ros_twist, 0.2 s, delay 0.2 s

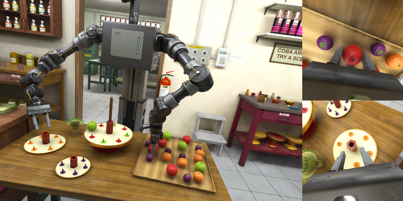R 501 -297 90, 32 56 -77, 86 -50 0, 46. L 350 301 27, 0 0 -100, -97 -24 0, 55. Base. Camera 1208 440 578, -94 -20 -29, -25 96 13

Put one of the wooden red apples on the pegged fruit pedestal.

right_twist: {linear: {x: 0.000, y: 0.000, z: 0.000}, angular: {x: 0.00, y: 0.00, z: 0.00}}
right_gripper: {position: 0.046}
left_twist: {linear: {x: -0.050, y: -0.125, z: 0.161}, angular: {x: 0.00, y: 0.00, z: 0.00}}
left_gripper: {position: 0.045}
cmd_vel: {linear: {x: 0.000, y: 0.000}, angular: {z: 0.00}}
